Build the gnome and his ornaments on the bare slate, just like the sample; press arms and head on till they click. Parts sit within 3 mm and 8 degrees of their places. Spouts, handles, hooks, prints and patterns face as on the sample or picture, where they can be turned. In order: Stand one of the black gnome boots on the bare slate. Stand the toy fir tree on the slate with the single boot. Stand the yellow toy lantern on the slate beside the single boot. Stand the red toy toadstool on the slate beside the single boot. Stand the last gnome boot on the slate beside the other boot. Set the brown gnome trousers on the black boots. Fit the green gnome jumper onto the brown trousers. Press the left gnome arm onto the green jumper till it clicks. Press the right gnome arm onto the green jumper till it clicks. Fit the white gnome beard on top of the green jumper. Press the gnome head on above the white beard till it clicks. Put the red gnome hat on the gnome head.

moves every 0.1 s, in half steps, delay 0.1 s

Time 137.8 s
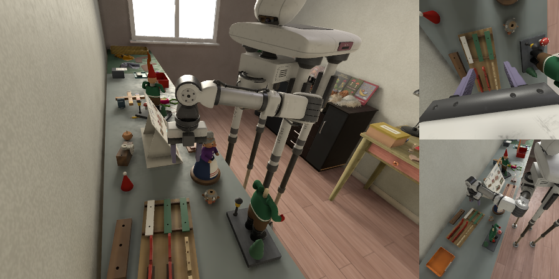C534 R488605381501600502598499522063e578558397

R391514573499504504500e408498488
R395514578500504503503e405496494
R397514582500504503500e402498499
R398518583500504503500e400500505
R401520586500506503500e400502511
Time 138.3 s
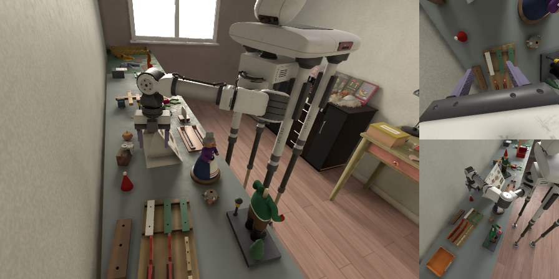C534 R458609402499600501598501518072e551557394

R404522589e400506517
R409524593499504504500e400508522
R412528595499504504500e403510528
R417532598500504503500e402514535
R422538599500504503500e407518539
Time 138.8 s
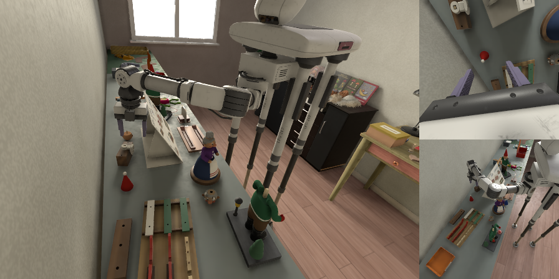C534 R433615427497600500599503514072e524559399

R426544600500504503500e411522543
R434552600500504503500e417526546
R444564596e424532547
R454574585500502503500e432538544
R467582568e450542533
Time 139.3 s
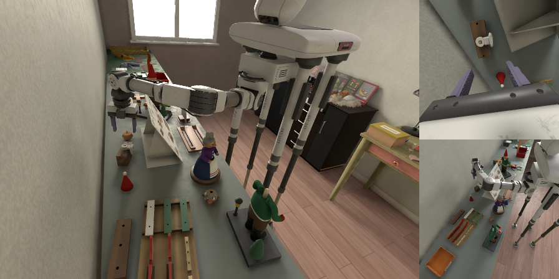C534 R415630453495600500599505511072e499565411

R481580547499502501500e464542524
R491566527e479534514
R498550511e490526505
R499536504e497518500
R500524503e501510499
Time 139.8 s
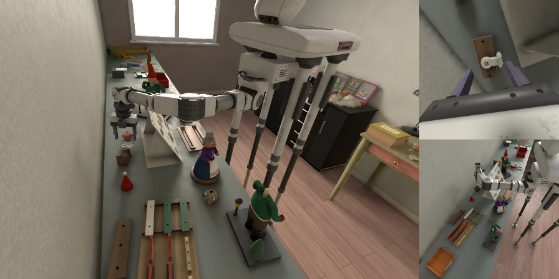C534 R411647462495600500599505510072e490575416

R500512500
hold
hold
R500500500
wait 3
R501508499501504501500
